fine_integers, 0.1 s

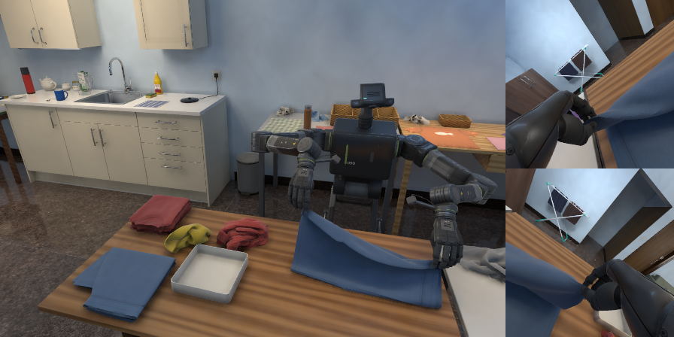R 642 -182 224, 27 0 -96, 96 -1 27, 0, tips 25 48 121, 24 62 127, 5 46 120, -12 50 122, -28 53 109. L 692 251 123, 27 0 -96, -96 1 -27, 1, tips 18 -44 122, 24 -60 126, 5 -59 125, -12 -53 122, -28 -55 109. Base. Camera 1649 -40 843, -86 -28 -42, -30 95 -2
64239,-18156,22374,20823,20625,2874,0,2480,4841,12104,2409,6152,12680,458,4631,12037,-1232,5020,12177,-2807,5254,10918,69178,25058,12276,-20693,20856,-2876,51,1795,-4424,12174,2439,-6016,12582,506,-5934,12532,-1208,-5292,12158,-2783,-5545,10904,0,0,0

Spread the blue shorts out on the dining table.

61210,-18171,20873,20664,20480,3055,0,2111,7459,10504,1923,3701,11595,460,4619,12031,-1233,5014,12178,-2800,5251,10919,67514,25029,11566,-20514,20679,-3165,0,2008,-7179,10641,1976,-3939,11724,502,-4843,12018,-1209,-5371,12159,-2777,-5541,10905,-16,17,-3
